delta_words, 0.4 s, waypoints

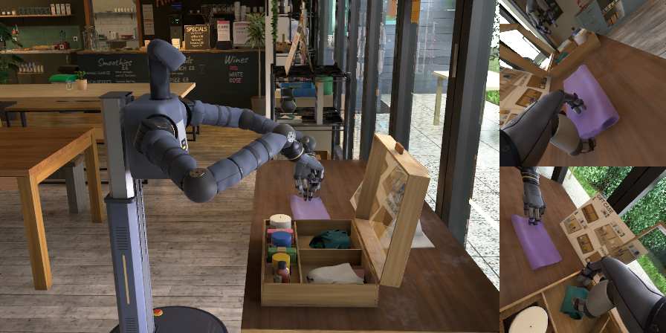R 176 549 1513, 1 100 0, 85 -1 53, 30, tips 15 24 124, 24 69 125, 6 69 125, -10 40 66, -21 39 60. L 218 714 1890, 0 99 -11, -2 11 99, 56, tips 15 -11 124, 24 -82 125, 6 -83 125, -10 -40 66, -21 -39 60. Base. Camera 743, 0 30 95, 100 2 0

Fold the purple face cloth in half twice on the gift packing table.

R right 0t500500500i500500500m500499501r500500500l500500500 L right 1 down 12 tipaway 0t500499500i500500500m500500500r500501500l500500499 B500500500
